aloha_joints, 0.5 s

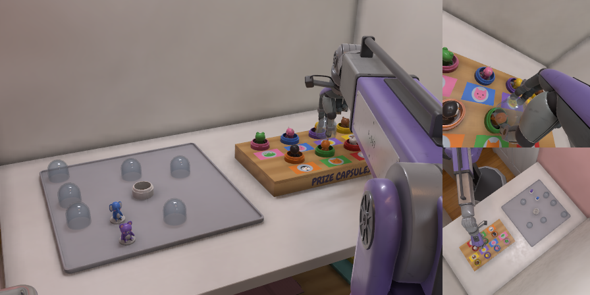R joints 65 88 166 3 -51 -6, 392 -674 116, 0 0 -100, 49 -87 0, 43, tips 16 15 122, 24 73 123, 6 73 123, -8 28 64, -17 31 56. Torso joints 641. Base. Camera 60 447 605, 44 -78 -43, -87 -49 0
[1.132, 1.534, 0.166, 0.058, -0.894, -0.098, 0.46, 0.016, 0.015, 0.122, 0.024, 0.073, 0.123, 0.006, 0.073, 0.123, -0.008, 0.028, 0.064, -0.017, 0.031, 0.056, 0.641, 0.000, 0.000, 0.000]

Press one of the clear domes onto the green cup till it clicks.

[1.135, 1.481, 0.167, 0.063, -0.840, -0.105, 0.31, 0.015, 0.026, 0.120, 0.023, 0.067, 0.122, 0.006, 0.066, 0.122, -0.008, 0.028, 0.062, -0.016, 0.031, 0.058, 0.641, 0.000, 0.000, 0.000]
